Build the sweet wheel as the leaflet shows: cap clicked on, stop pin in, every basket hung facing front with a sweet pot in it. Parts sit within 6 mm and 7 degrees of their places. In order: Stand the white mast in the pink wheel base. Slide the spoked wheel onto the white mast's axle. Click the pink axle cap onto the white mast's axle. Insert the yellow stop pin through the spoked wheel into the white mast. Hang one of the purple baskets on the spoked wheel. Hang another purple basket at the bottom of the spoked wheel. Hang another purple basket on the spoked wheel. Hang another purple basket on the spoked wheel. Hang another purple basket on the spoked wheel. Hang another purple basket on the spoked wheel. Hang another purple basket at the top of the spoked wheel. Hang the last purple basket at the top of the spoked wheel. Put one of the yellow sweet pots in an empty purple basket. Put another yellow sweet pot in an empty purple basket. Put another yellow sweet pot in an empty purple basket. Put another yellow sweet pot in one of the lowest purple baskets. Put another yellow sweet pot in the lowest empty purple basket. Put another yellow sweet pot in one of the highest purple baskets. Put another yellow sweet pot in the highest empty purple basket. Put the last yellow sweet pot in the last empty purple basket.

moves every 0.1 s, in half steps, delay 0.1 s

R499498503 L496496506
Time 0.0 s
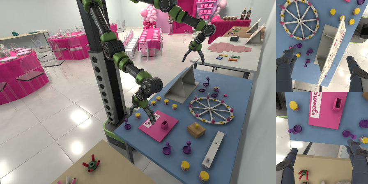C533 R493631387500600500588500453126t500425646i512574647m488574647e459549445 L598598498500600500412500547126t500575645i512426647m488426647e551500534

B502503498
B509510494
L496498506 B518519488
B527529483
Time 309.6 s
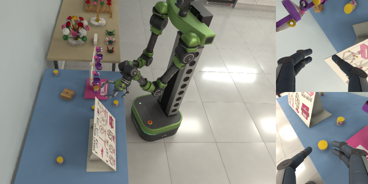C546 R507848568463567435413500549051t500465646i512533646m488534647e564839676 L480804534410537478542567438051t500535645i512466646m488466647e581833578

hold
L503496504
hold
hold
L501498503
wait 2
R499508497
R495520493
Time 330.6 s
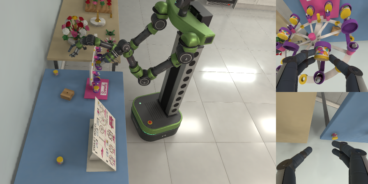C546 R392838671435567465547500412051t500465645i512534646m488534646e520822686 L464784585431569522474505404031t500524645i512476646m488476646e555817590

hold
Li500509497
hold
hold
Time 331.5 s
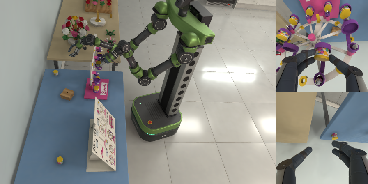C546 R392838671435567465547500412051t500465645i512534646m488534646e520822686 L464785585431569522474505404031t500524645i512476646m488476646e555817590

Lt500494499i500505499m500505499
Lt500501500i500500501m500501500
Lt500502500i500498500m500499500
Lt500503500i500497500m500497500
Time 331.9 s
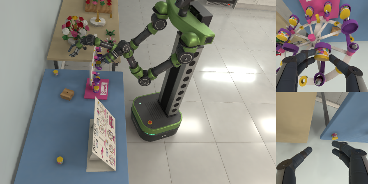C546 R392838671435567465547500412051t500465645i512534646m488534646e520822686 L465785585431569522474505404033t500525645i512475646m488476646e555817590

Lt500503500i500496500m500496500
Lt500506500i500494500m500493500
Lt500506500i500495500
Li500496500
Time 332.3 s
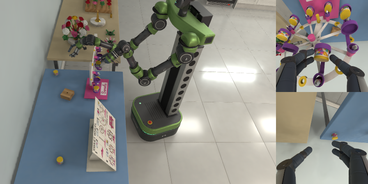C546 R392838671435567465547500412051t500465645i512534646m488534646e520822686 L465785585431569522474505404041t500529645i512471646m488471646e555817590

hold
hold
L511496496i500499500
L524494492
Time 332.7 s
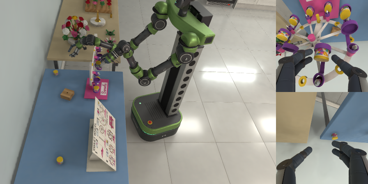C546 R392838671435567465547500412051t500465645i512534646m488534646e520822686 L465785585431569522474505404049t500534645i512468646m488468646e555817590

L546492485
L567488478
L576496478499498502500
L570510481500494504500
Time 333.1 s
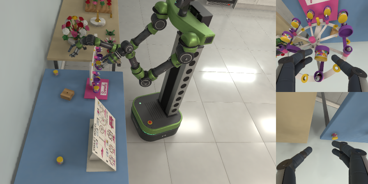C546 R392838671435567465547500412051t500465645i512534646m488534646e520822686 L471784583431569522474505404049t500534645i512467646m488467646e557819589

L556546490501488507500t500505500i500495500m500495500
L544590497504482506500
L536632505504480502500
L530662506504480497500
